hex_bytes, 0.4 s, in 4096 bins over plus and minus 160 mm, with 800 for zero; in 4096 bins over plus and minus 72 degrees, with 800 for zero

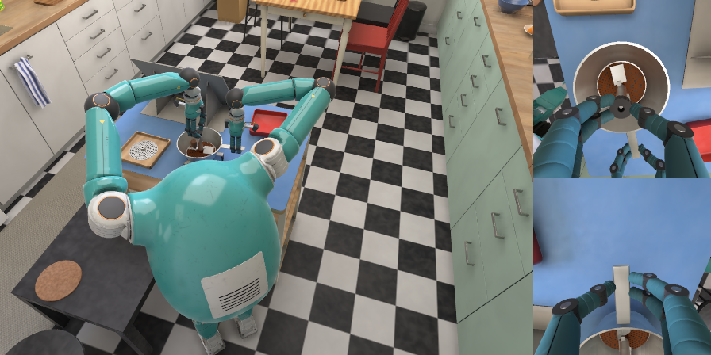R -86 945 970, -1 100 0, -12 0 -99, 16, tips 0 -17 144, 12 16 146, -12 16 146. L -239 886 992, 1 100 -1, 39 0 92, 19, tips 0 18 144, 12 -18 146, -12 -17 146. Base. Camera 1031, 2 76 65, 100 -3 0

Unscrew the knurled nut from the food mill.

800800800800800800FDE80080080080080080080080080080B7FA7FF8017FB246F7C800800800800800800800800800800800800
